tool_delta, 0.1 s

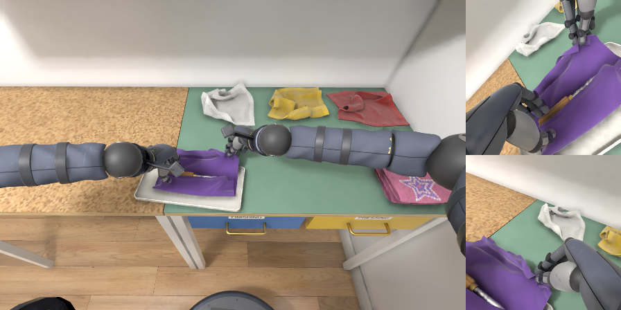R -9 537 432, -41 91 0, -8 -3 100, 0, tips 14 44 125, 22 54 127, 4 53 127, -13 47 122, -27 49 109. L -179 551 364, 0 100 0, -23 0 -97, 29, tips 15 -25 124, 21 -68 126, 4 -69 125, -12 -69 122, -28 -71 109. Base. Head 5 52. Camera 1401, 0 79 62, 100 0 0

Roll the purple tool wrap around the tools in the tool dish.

R500500500t504525490i498483493m501492496r500500500l500500500 L502500503499500491499t500500500i500500500m500500500r500500500l500500500 B500500500
